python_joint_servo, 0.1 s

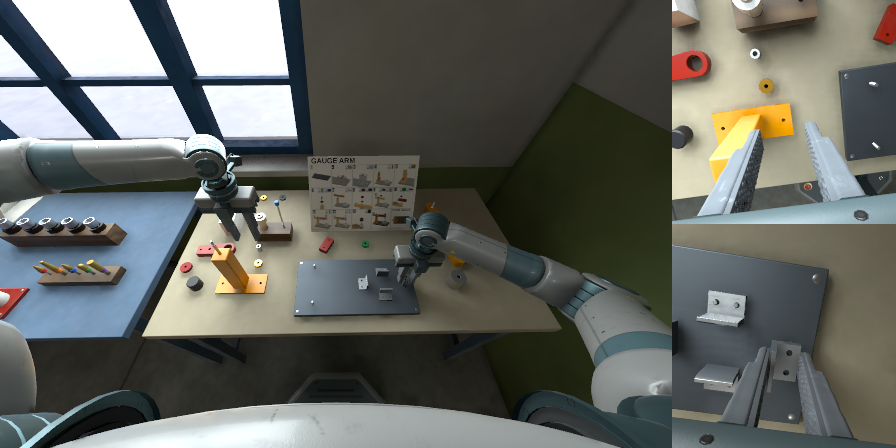R joints 40 45 -63 118 -124 96 62, 471 -233 49, 0 0 -100, 2 -100 0, 30. L joints 93 51 -103 120 86 -80 -111, 520 257 221, 0 0 -100, 2 -100 0, 46. Torso joints 824. Base. Head 0 50. Camera 133 0 736, 64 0 -77, 0 -100 0
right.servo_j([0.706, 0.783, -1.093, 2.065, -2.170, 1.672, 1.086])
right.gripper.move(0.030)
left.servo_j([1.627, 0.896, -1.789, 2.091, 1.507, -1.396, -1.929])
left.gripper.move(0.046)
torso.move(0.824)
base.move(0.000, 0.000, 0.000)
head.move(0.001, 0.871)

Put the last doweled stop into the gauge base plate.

right.servo_j([0.703, 0.782, -1.094, 2.062, -2.173, 1.668, 1.084])
right.gripper.move(0.000)
head.move(0.000, 0.871)
